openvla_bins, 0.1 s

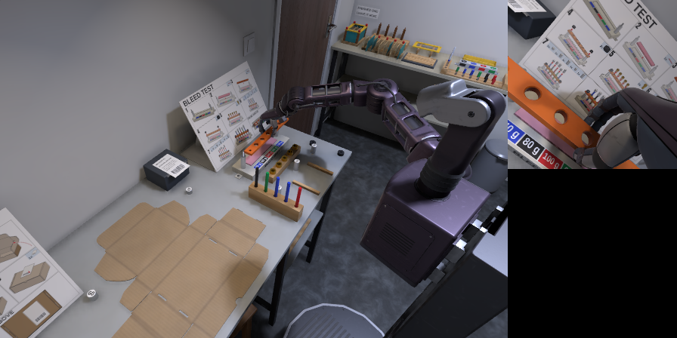R 53 -140 1187, -2 73 68, -83 -39 39, 28, tips 13 18 105, 20 58 106, 6 59 106, -8 34 48, -18 34 44. Base. Camera 843, 3 -73 -69

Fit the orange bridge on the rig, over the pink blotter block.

123 126 130 128 128 128 43 128 128 128 128 128 128 128 128 128 128 128 128 128 128 128 128 128 128
